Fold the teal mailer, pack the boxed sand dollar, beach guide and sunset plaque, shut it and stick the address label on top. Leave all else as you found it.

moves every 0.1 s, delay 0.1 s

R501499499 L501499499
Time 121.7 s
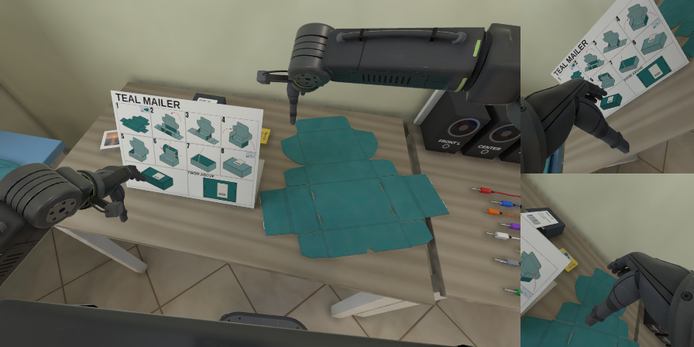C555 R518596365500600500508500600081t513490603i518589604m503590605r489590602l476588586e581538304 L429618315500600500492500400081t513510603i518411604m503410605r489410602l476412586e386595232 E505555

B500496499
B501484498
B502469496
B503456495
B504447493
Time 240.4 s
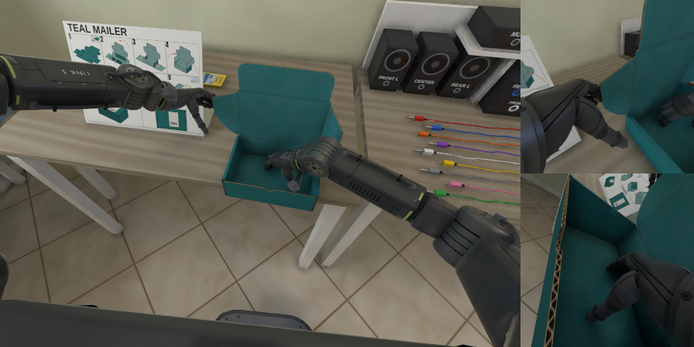C555 R512647349497600501431497572078t513493604i518584605m504583605r490584602l477583588e587597285 L467612372555582482463504407077t512505604i517416605m503416605r489416602l477416588e402541303 E505555

Rt501505501
L499500494
Rt501506501 L498500483
Rm500505501 L497501471501499499500
Rt501506502 L497502465504497498500
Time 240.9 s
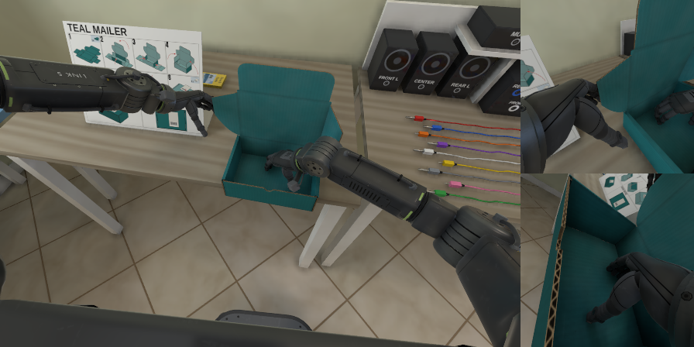C555 R512647349497600501430497572078t513493604i518584605m504583605r490584602l477583588e587597285 L467612368555582483464505407077t512505604i517416605m503416605r489416602l477416588e400541302 E505555

Rt501506502 L501503464506496497500
Rt501507502 L509502465506496497500
L518501469504497498500i501502501
Rm500506502 L527499475i502504502
L532499484500501500500
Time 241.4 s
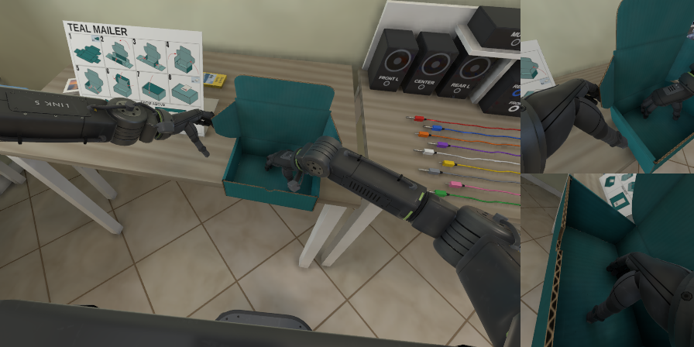C555 R512647349497600501430497572078t512493604i518584605m503583605r490584602l477583588e587597285 L470613353558581493470513405079t512505604i515413604m503416605r489416602l477416588e391541294 E505555

Rt501508502 L535499493497503501500i503505502
L529499499495505502500
L518499501493506503500i504504501
Rm500506501 L508500502494505503500
hold
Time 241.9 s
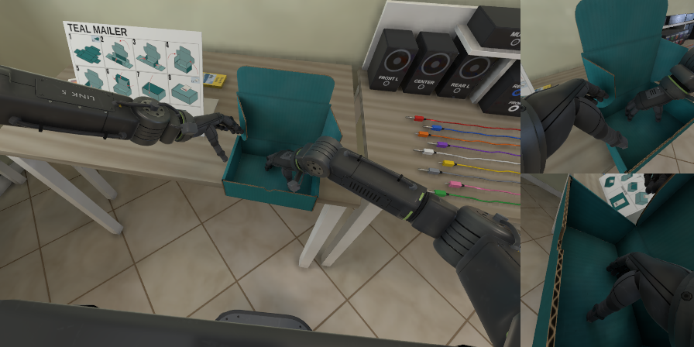C555 R512647349497600501430497572077t512494605i518584605m503584606r490584602l477583588e587597285 L481612350556582485465507406076t512505604i518419606m503416605r489416602l477416588e399536300 E505555

Li502499499
Li501498499
Li500497499
Rm500506500
L493501502i500497499
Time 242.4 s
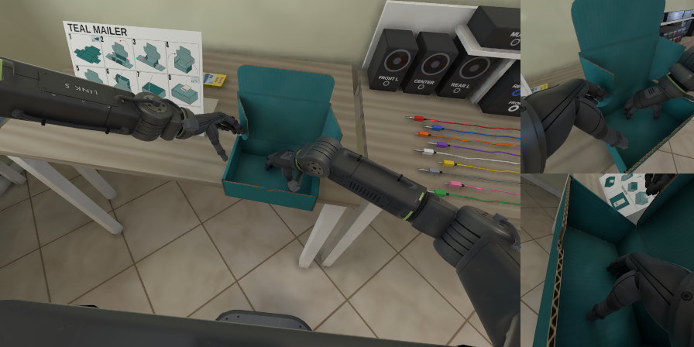C555 R512647349497600501430497572077t512495605i518584605m503584606r490584602l477583588e587597285 L482612350555582483464505407076t512505604i519418606m503416605r489416602l477416588e401534302 E505555

Rt502507501 L479501503i500497499
L467501506500499497500
L461500510499498492500i499497499
R501512498498501500500m500506501 L462498512500498488500
R502509498499503500500 L464496513501498486500i499500500
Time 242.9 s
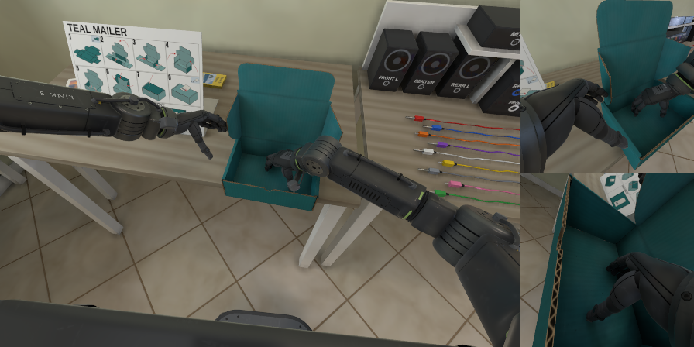C555 R512647349498600501430498572077t513495604i518584605m503585605r490584602l477583588e586597285 L470612352560578483465507406078t512505604i518415605m503416605r489416602l477416588e394538296 E505555

R503505497501506502500 L469491513503500486500i500501501
R504499495502510503500m500505501 L474486513506502487500
R504494494504514504500 L483478511509505488500
R503488493507518505500t504505501m500496499 L495469508512508489500e496510495
R501487496509520505500m500495499 L504463505514511491500
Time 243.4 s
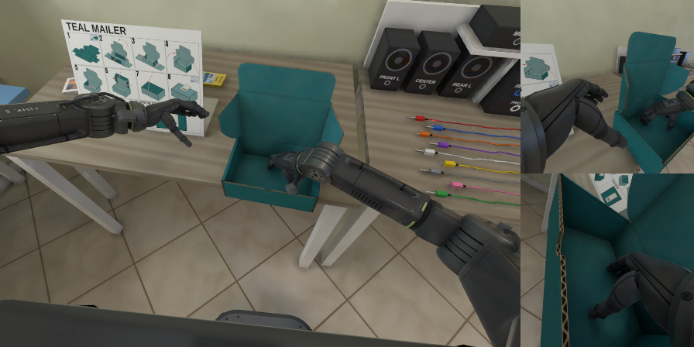C556 R513645347495600504441494580075t513500605i518584605m504590606r490584602l477583588e588599281 L459605357574566487465521409077t512505604i518415605m503416605r489416602l477416588e384551284 E505555

R499491499509521504500t500496499m500495499 L509460505516513494500
R497496502508520503500t499494499 L510461506516514499500
R496499504508519503500 L510464506515513503500
R496499504507518502500 L510466505515511506500
R496500503506516501500t499499500 L509469504515510509500
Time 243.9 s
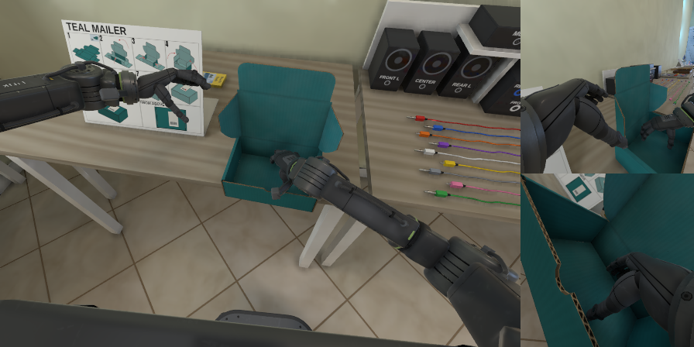C555 R512642348493598518468480593076t514495605i518584605m504584605r490584602l477583588e585607274 L462588360574567487449542425077t512505604i518416605m503416605r489416602l477416588e385549286 E505555

R497499502506515501500 L508470503515509510500
R497500502506514501500 L508472503514508511500
R497500503506513501500e483508497 L508473503514506512500
R497500503505513501500 L508475502515505512500
R498500503504512501500 L508476501515504512500
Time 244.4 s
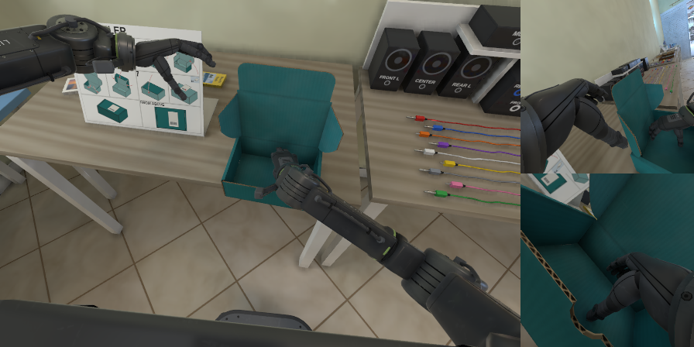C555 R510642350497596528490472595077t513495605i518584605m504584605r490584602l477583588e577613271 L465576363560580495433547443077t512505604i518416605m503416605r489416602l477416588e388541289 E505555

R498500504504511501500 L507477501515504513500
R498500506503510501500 L507478501515503513500
R499499509502509500500 L507479501515503513500
R501500516501507500500 L506483500513502511500
R504500525501504500500 L505487500510501508500
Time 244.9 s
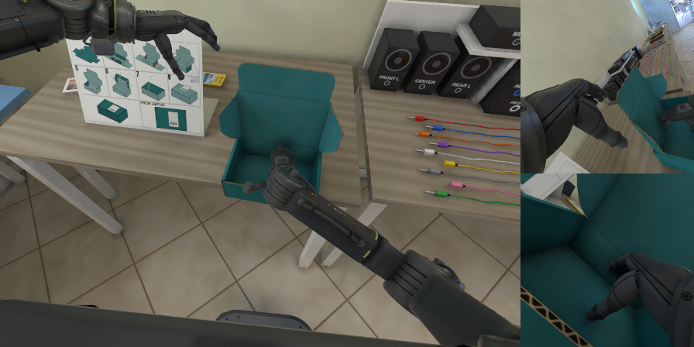C555 R509642353500595532506468594077t513495605i518584605m504584605r490584602l477583588e569615271 L467567364543589512421544458077t512505604i518416605m503416605r489416602l477416588e390532289 E505555

R507500532501502500500 L503493499
R508500534 L502496499503500502500
R508499534e494487521 L501499499501500501500
R508499533
R507499533500499500500
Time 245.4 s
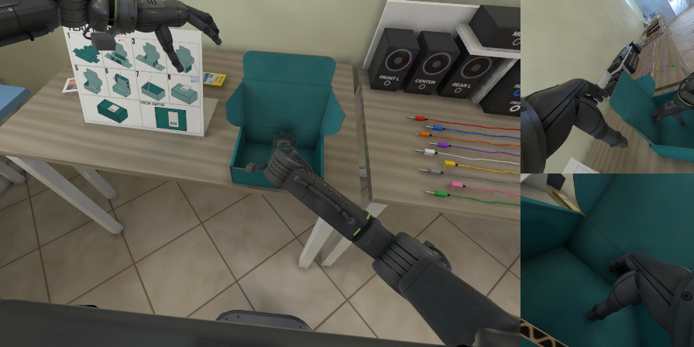C555 R512643368502594533509467594077t513495605i518584605m504583605r490584602l477583588e565612278 L468564365538591519418542461077t512505604i518416605m503416605r489416602l477416588e391529288 E505555

R508499533
R508500532
R507500530
R506497519501497501500
R504494501501494501500
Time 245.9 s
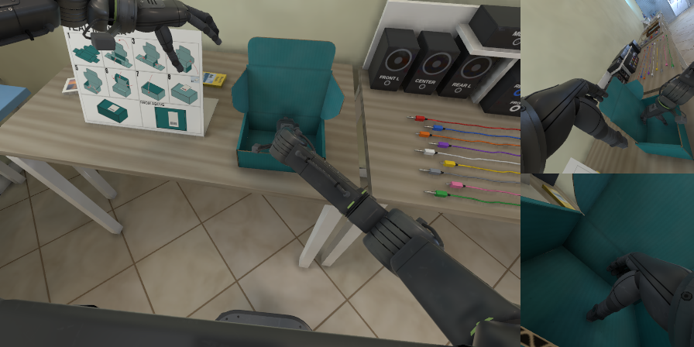C555 R514643383501595533508467594077t513494605i518584605m504583605r490584602l477583588e560605286 L468564365538591519418542461077t512505604i518416605m503416605r489416602l477416588e391529288 E505555

R503492490501493500500
R501494489500495500500
hold
hold
hold
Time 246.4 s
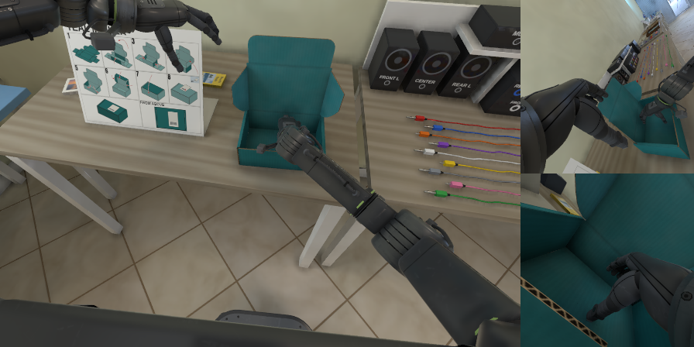C555 R515641381499594533501467594077t513494605i518584605m504584605r490584602l477583588e564605286 L468564365538591518418542461077t512505604i518416605m503416605r489416602l477416588e390529288 E505555

L501499499
hold
hold
R503498497 L502498497
R503498497 L502498496
hold
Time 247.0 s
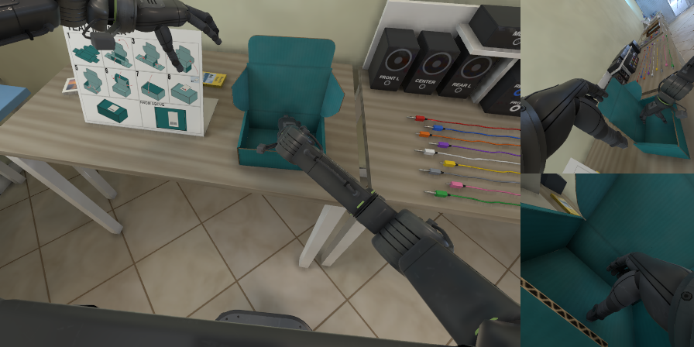C555 R515641381499594533501467594077t513494605i518584605m504584605r490584602l477583588e565605285 L468564364538591518418542461077t512505604i518416605m503416605r489416602l477416588e391528288 E505555

hold
hold
R501483495502499500500
R501466490503499500500e514496501
R502450485505498501500e520494500
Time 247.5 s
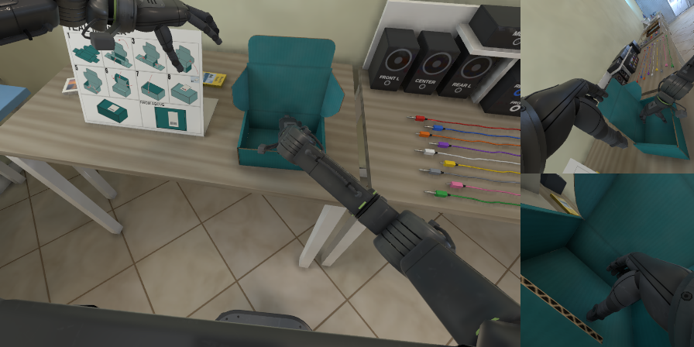C555 R515639380498594533501467594077t513494605i518584605m504584605r490584602l477583588e565605285 L468564364538591518418542461077t512505604i518416605m503416605r489416602l477416588e390528287 E505555

R505444482506498501500e522493500
R511442479508497501500e527493496
R518444477509497501500
R525446476511496501500
R529448475512496501500
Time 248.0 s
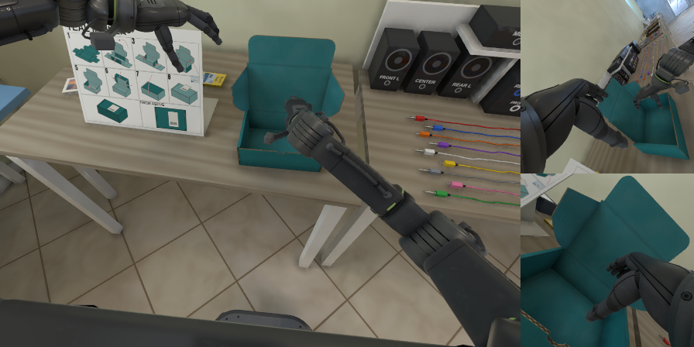C555 R519615373496590543498457590077t513494605i518584605m504584605r490584602l477583588e577603284 L468564364538591518418542461077t512505604i518416605m503416605r489416602l477416588e390528287 E505555

R532450476512495501500
R535451477512496501500
R538453479511496501500e543482481
R542454480511496501500
R545456483510496501500
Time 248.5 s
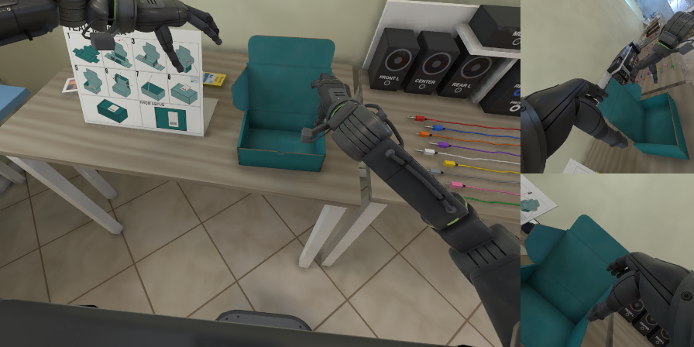C555 R532593364491581558493441581077t513494605i518584605m504584605r490584602l477583588e594599276 L468564364538591518418542461077t512505604i518416605m503416605r489416602l477416588e390528288 E505555

R547458484509496501500
R549460486509497501500
R550462487509497501500
R550463488509497501500
R550463488509497501500e533459461
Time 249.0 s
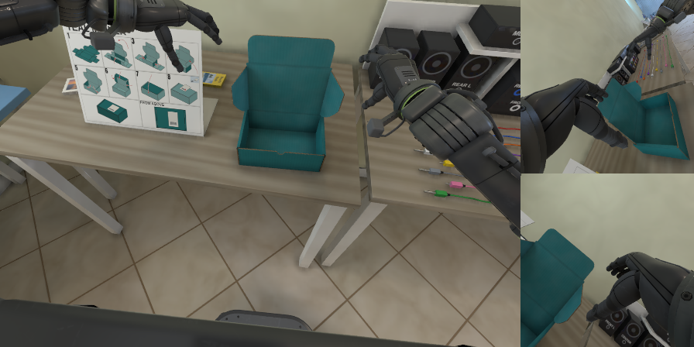C555 R553574358486572568490430571077t513494605i518584605m504584605r490584602l477583588e614586263 L468564364538591518418542461077t512505604i518416605m503416605r489416602l477416588e390528288 E505555

R550463487508497501500
R548464488508497501500
R532475491
R515488496503499500500
R503497499
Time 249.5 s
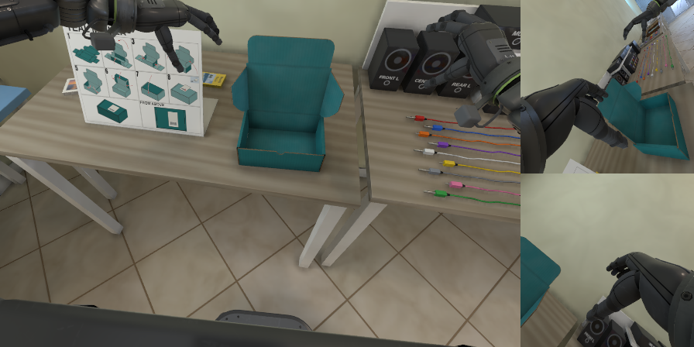C555 R574558353482563576488422562077t513494605i518584605m504584605r490584602l477583588e626568246 L468564364538591518418542461077t512505604i518416605m503416605r489416602l477416588e390528288 E505555

hold
hold
R500499498
hold
E508499
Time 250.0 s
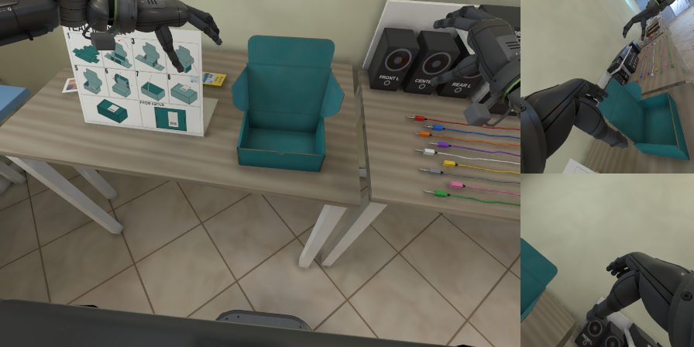C555 R575557353481562576488422561077t513494605i518584605m504584605r490584602l477583588e627567245 L468564364538591518418542461077t512505604i518416605m503416605r489416602l477416588e390528288 E505555

E531495
E564489
E597484
E618480
E624479
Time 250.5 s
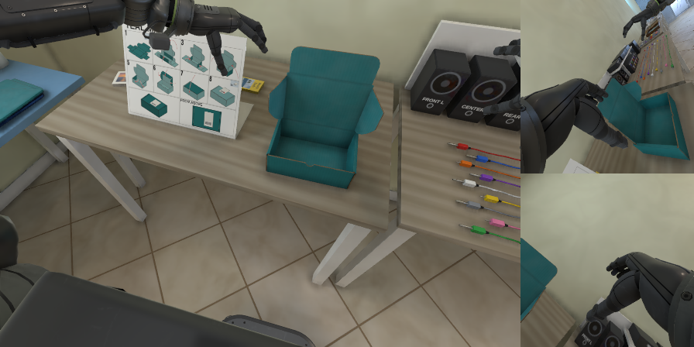C553 R599558334499562578502422562077t513494605i518584605m504584605r490584602l477583588e626567216 L497565367541591510411542480077t512505604i518416605m503416605r489416602l477416588e405529310 E518553

E611481
E583486
hold
hold
hold
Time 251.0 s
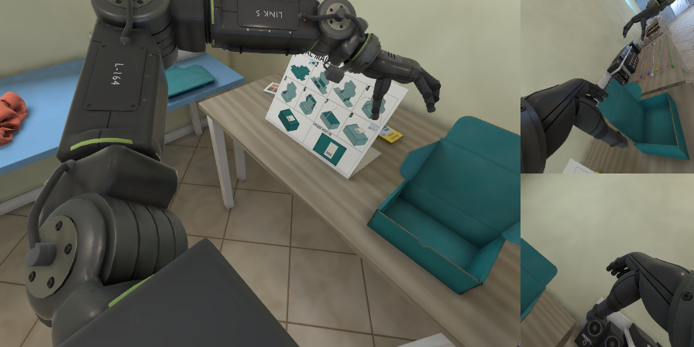C548 R637560267539562568533422553077t513494605i518584605m504584605r490584602l477583588e600569153 L567566348540591488414542528077t512505604i518416605m503416605r489416602l477416588e458531346 E549548

hold
hold
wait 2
E495501
E475502
E444505
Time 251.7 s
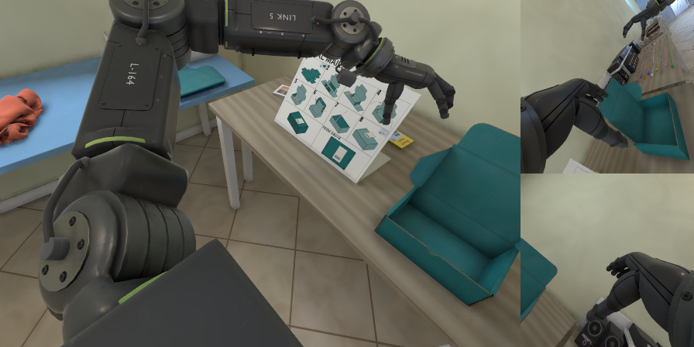C548 R638560265540562568534422552077t513494605i518584605m504584605r490584602l477583588e599569151 L568566347540591487414542529077t512505604i518416605m503416605r489416602l477416588e459531347 E549548

E410507
E383509
E370510
E373510
E392509
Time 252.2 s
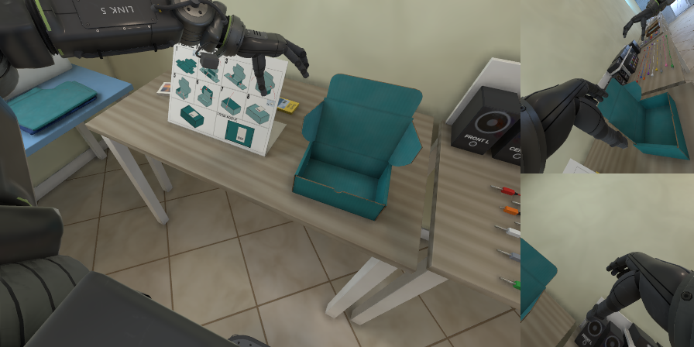C550 R601559331500562578503422562077t513494605i518584605m504584605r490584602l477583588e626568213 L500566367541591509411542482077t512505604i518416605m503416605r489416602l477416588e406530311 E519550

E425506
hold
hold
hold
hold
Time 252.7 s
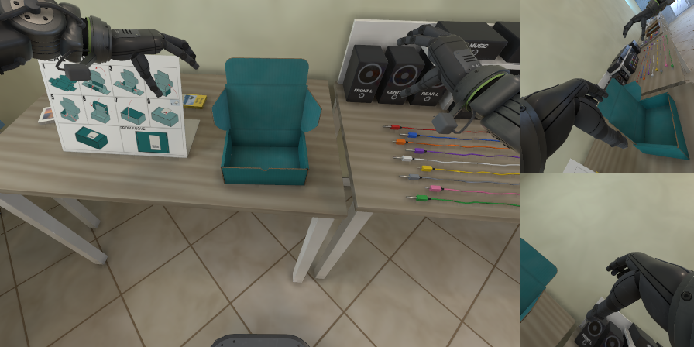C552 R564558359475562574483422560077t513494605i518584605m504584605r490584602l477583588e625568255 L457565360536591522422542454077t512505604i518416605m503416605r489416602l477416588e386529277 E500552

hold
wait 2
B500501499
B501506497
B503513494
B504520491
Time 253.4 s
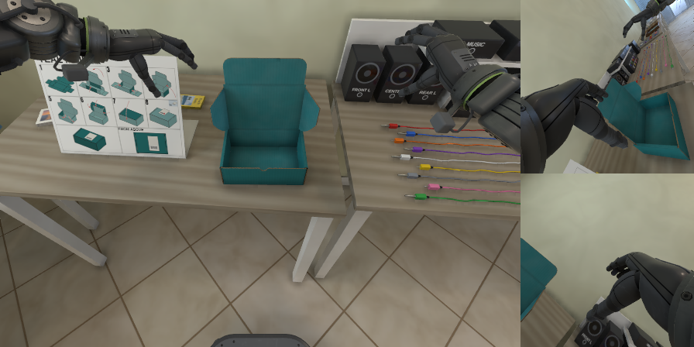C552 R564559359474562574483422559077t513494605i518584605m504584605r490584602l477583588e625568256 L456565360536591522422542454077t512505604i518416605m503416605r489416602l477416588e385529276 E500552

B505527488
B507533486
B509539483
B510544480
B510549477
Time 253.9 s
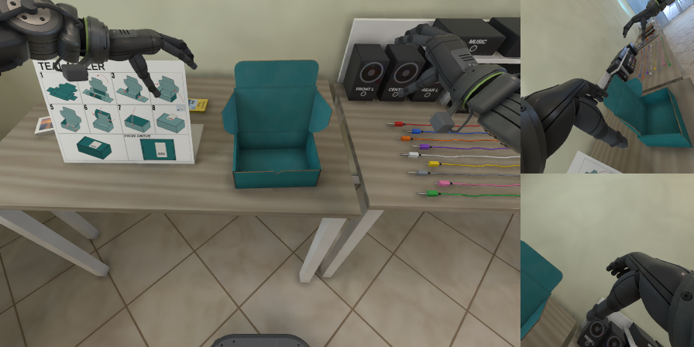C552 R564558359474562574483422559077t513494605i518584605m504584605r490584602l477583588e627568257 L456565360536591522422542454077t512505604i518416605m503416605r489416602l477416588e387530276 E500552

B511554475
B513558474
B514562472
B514565471
B515567470
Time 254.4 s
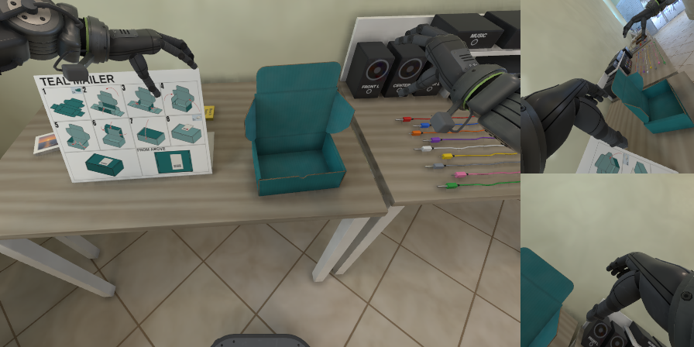C552 R564559359475562574483422560077t513494605i518584605m504584605r490584602l477583588e628568257 L456565360536591522422542454077t512505604i518416605m503416605r489416602l477416588e388529275 E500552

B516569469
B516570468
B516571468
B516570468
B516570468
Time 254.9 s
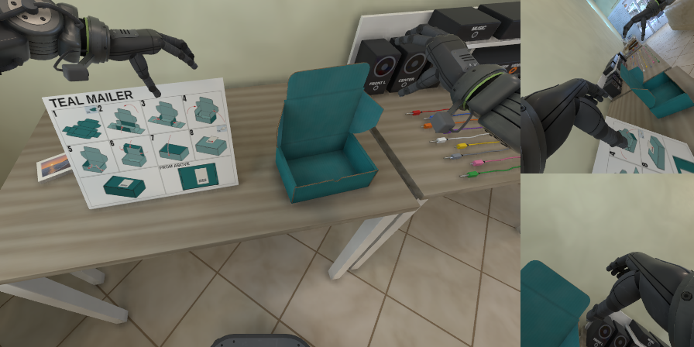C552 R564558359475562574482422560077t513494605i518584605m504584605r490584602l477583588e628568257 L456565360536591522422542454077t512505604i518416605m503416605r489416602l477416588e389529275 E500552

B515568469
B514566470
B514563471
B514560472
B513556475
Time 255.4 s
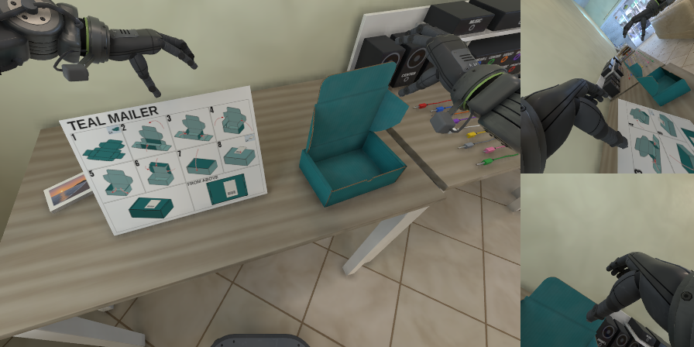C552 R564558359475562574482422559077t513494605i518584605m504584605r490584602l477583588e628568257 L456565360536591522422542454077t512505604i518416605m503416605r489416602l477416588e389529275 E500552

B511552477
B510547479
B509541481
B507535484
B506529487
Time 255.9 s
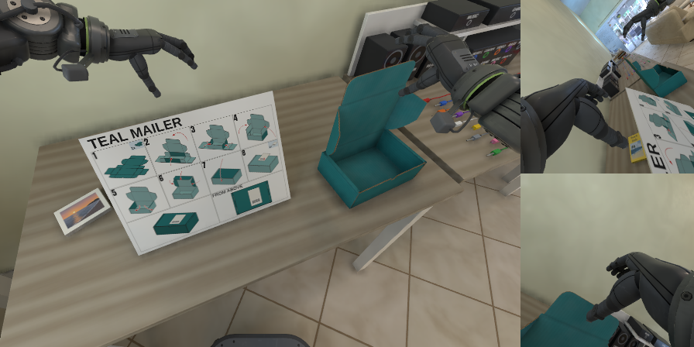C552 R564558359475562574482422560077t513494605i518584605m504584605r490584602l477583588e628568256 L456565360536591522422542454077t512505604i518416605m503416605r489416602l477416588e388529276 E500552

B505523489
B503517492
B501510496
hold
hold
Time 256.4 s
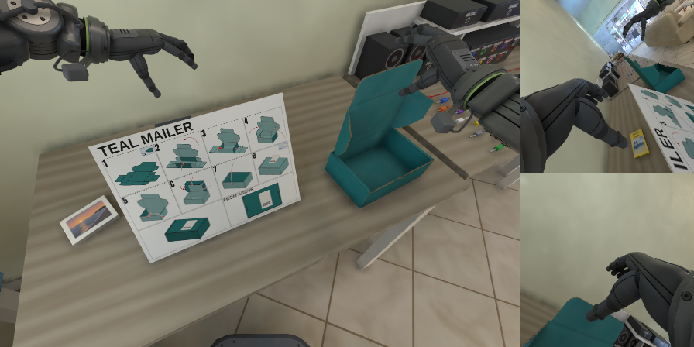C552 R564558359475562574482422560077t513494605i518584605m504584605r490584602l477583588e626568255 L456565360536591522422542454077t512505604i518416605m503416605r489416602l477416588e387529276 E500552

hold
hold
hold
hold
hold
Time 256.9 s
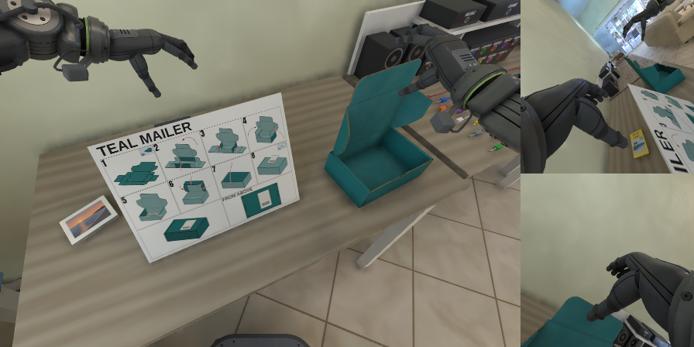C552 R564559359475562574482422560077t513494605i518584605m504584605r490584602l477583588e625568256 L456565360536591522422542454077t512505604i518416605m503416605r489416602l477416588e386529277 E500552

hold
L489508499501501504500t500501500i500499500m500499500r500499500
L478518500501502507500t500506498i500494498m500493499r500493499l500495497
L466526501502502510500t500512495i500489495m500488496r500488496l500490494
L461530501502503512500t500515492i500486492m500485493r500486494l499486490
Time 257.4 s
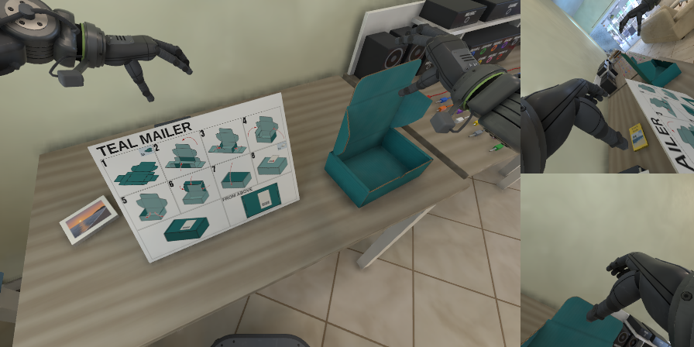C552 R564559359475562574483422560077t513494605i518584605m504584605r490584602l477583588e625568256 L451569360531592522419538455081t512508604i518412604m503412605r489411602l477415587e385530276 E500552

L459532501502503514500
L459533500502503514500t500506496m500494497r500494496
L459533500502503514500
L459533501502503513500e495515497
L459533501502503513500
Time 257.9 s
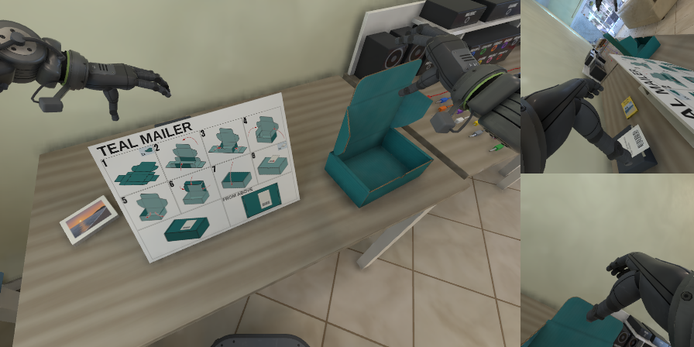C552 R564558359475562574482422560077t513494605i518584605m504584605r490584602l477583588e625568256 L432584361513596524411522460081t512522597i518400597m503399598r489399595l476402578e382535274 E500552

L460534501502503513500
L462536500502503512500
L464538501502502510500
L465543501502501507500
L465548501501501505500
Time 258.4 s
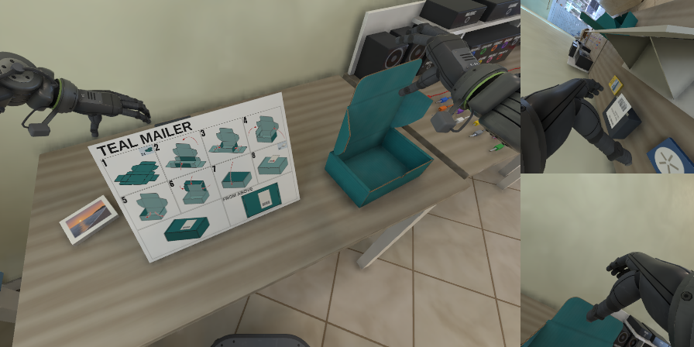C552 R564558359475562574482422560077t513494605i518584605m504584605r490584602l477583588e625568256 L414601362497596526407507465081t512522597i518400597m503399598r489399595l476402578e381541273 E500552

L467552500
L470552500501500502500
L476546500
L481536500
L489522499
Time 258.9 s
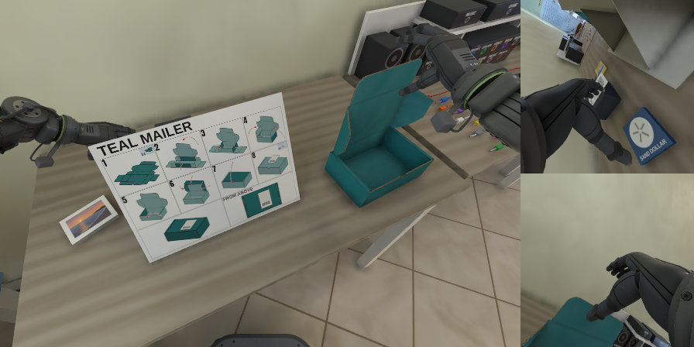C552 R564558359475562574482422560077t513494605i518584605m504584605r490584602l477583588e625568256 L401623362494596527406504465081t512522597i518400597m503399598r489399595l476402578e381552276 E500552

L495509499
hold
hold
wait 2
L500499500
L499499500
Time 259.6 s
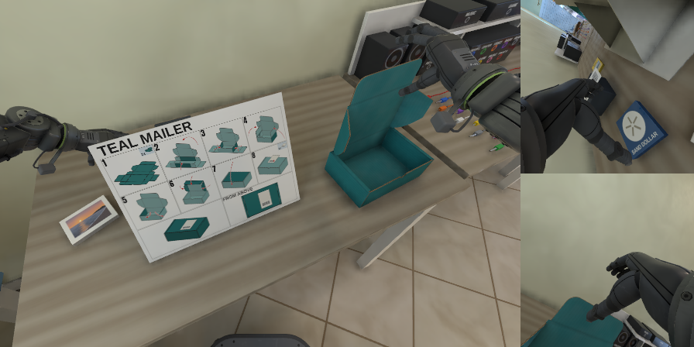C552 R564558359475562574482422560077t513494605i518584605m504584605r490584602l477583588e625568256 L399627362494596528406504465081t512522597i518400597m503399598r489399595l476402578e382555277 E500552

hold
hold
hold
L498510501500499500500
L495521504500498500500
L493531506500497500500
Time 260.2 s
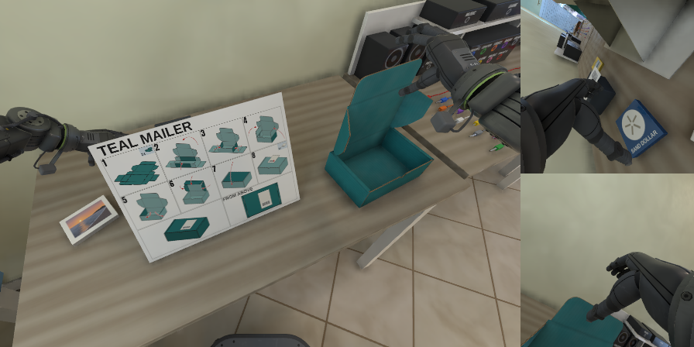C552 R564558359475562574482422560077t513494605i518584605m504584605r490584602l477583588e625568256 L398629363494596527407504464081t512522597i518400597m503399598r489399595l476402578e383556278 E500552

L492535507500497500500
L494534505
L497530503500498501500
L499525500
L500521499
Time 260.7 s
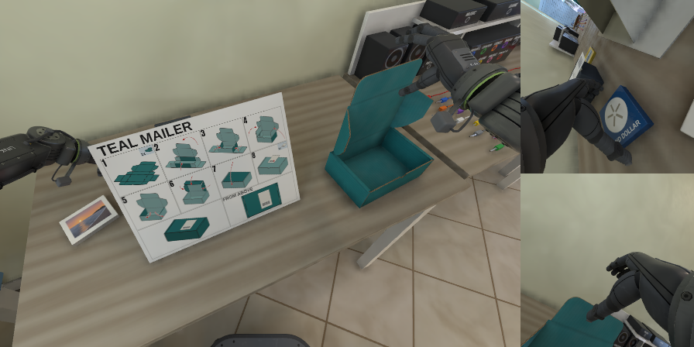C552 R564558359475562574482422560077t513494605i518584605m504584605r490584602l477583588e625568255 L395644365493596527408504461081t512522597i518400597m503399598r489399595l476402578e388565283 E500552

L500513499
hold
hold
hold
Lt500498501i500501501m500503502r500502502l500503502
Lt500492505i500507505m500509506r500508505l500508506
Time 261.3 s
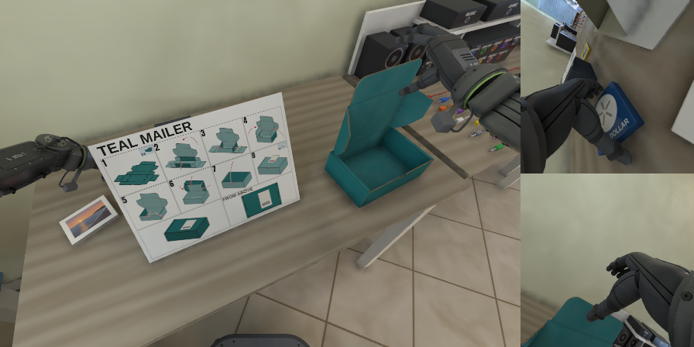C552 R564558359475562574482422560077t513494605i518584605m504584605r490584602l477583588e625568256 L395648366492596527408504461081t512522597i518400597m503399599r489399595l476402578e391569285 E500552

Lt500489507i500511507m500513507r500512507l500510508
Li500512506m500513504r500512505l501511507
Lt500494503i500514504m500512502r500512503l501509506
Lt500499501i500502501m500505500r500507501
Lt501497501i500497499m500501500l500501501
